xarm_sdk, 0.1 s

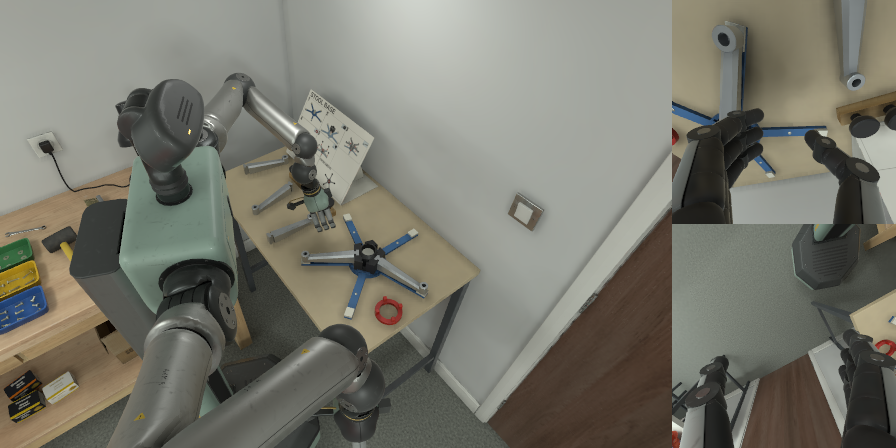R 307 -411 327, 0 0 -100, 10 100 0, 126, tips 0 -75 145, 23 74 147, 0 74 147, -23 74 147. L 403 315 126, 25 -1 -97, 5 100 0, 47, tips 0 33 145, 23 -31 146, 0 -32 146, -23 -32 147. Base. Camera 226 -628 1165, 15 65 -74, 97 -23 -1
right.set_servo_cartesian([306.9, -410.9, 327.2, 179.8, -0.1, 174.4])
right.set_gripper_position(850)
right.move_thumb(0.0, -75.3, 145.1)
right.move_index(23.0, 73.6, 146.7)
right.move_middle(0.0, 73.6, 146.7)
right.move_ring(-23.0, 73.6, 146.7)
left.set_servo_cartesian([403.2, 314.8, 126.1, 179.7, 14.3, 176.9])
left.set_gripper_position(319)
left.move_thumb(0.0, 33.3, 144.7)
left.move_index(23.0, -31.3, 146.2)
left.move_middle(0.0, -31.8, 146.1)
left.move_ring(-23.0, -31.8, 146.8)
base.move(0.0, 0.0, 0.0)

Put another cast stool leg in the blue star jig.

right.set_servo_cartesian([307.1, -411.1, 327.2, 179.9, -0.2, 174.4])
left.set_servo_cartesian([392.1, 365.6, 127.2, 177.9, 13.1, 182.5])
left.set_gripper_position(322)
left.move_thumb(0.0, 33.6, 144.7)
left.move_index(23.0, -30.7, 146.1)
left.move_middle(0.0, -31.2, 146.1)
left.move_ring(-23.0, -31.9, 146.7)
